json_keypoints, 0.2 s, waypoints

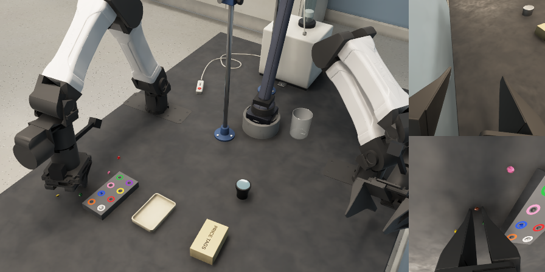R 402 -287 13, 11 6 -99, -34 94 2, 15. L 282 318 111, 89 -21 -41, -36 -87 -33, 75. Camera 846 270 732, -67 -35 -66, -47 88 1
{"right": {"points": [389.0, -294.3, 131.9, 407.6, -303.8, 12.4, 395.7, -270.7, 13.2]}, "left": {"points": [175.1, 343.2, 160.2, 264.7, 276.8, 95.3, 298.6, 359.8, 126.7]}}

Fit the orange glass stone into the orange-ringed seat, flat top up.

{"right": {"points": [389.0, -294.2, 131.9, 407.1, -302.4, 12.4, 396.2, -272.1, 13.0]}, "left": {"points": [175.0, 343.2, 160.3, 264.7, 276.9, 95.4, 298.5, 360.0, 126.7]}}
